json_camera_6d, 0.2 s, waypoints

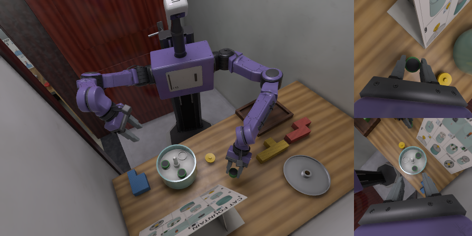R -154 55 756, 55 55 63, -11 80 -59, 48. L 256 246 902, -8 85 52, -87 -32 38, 38. Base. Camera 983, -14 -60 -79
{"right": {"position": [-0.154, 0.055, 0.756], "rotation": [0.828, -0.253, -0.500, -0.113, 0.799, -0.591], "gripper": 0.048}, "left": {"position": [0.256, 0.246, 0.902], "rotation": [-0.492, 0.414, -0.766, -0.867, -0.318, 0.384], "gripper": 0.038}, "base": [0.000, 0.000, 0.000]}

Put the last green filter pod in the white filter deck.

{"right": {"position": [-0.154, 0.054, 0.756], "rotation": [0.828, -0.253, -0.500, -0.113, 0.799, -0.591], "gripper": 0.048}, "left": {"position": [0.210, 0.210, 0.883], "rotation": [-0.501, 0.413, -0.761, -0.862, -0.323, 0.392], "gripper": 0.032}, "base": [0.000, 0.000, 0.000]}
